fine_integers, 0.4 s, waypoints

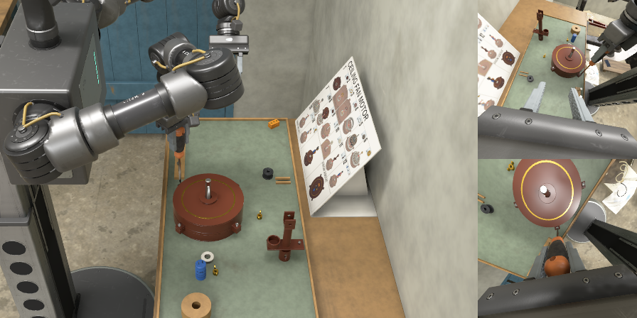R 327 59 216, 0 0 -100, -72 -69 0, 33. L 462 244 289, 1 -71 -71, -100 -1 0, 46. Base. Camera 405 -1148 1294, 5 73 -69, 100 -4 4
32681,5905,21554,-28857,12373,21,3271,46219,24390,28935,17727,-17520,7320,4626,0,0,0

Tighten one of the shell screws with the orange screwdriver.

32653,5955,21584,-31247,-2719,71,39,46245,24401,28902,17727,-17517,7315,4626,2,1,0
